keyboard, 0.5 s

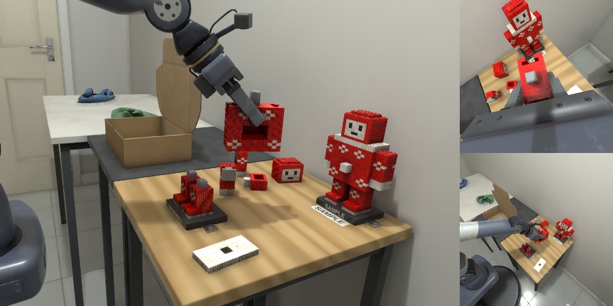R 48 115 597, 67 74 11, 17 0 -99, 48. Base. Camera 321, 2 30 95, 100 -6 0

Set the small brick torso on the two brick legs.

> a37 f5 w1 i1 e27 x10
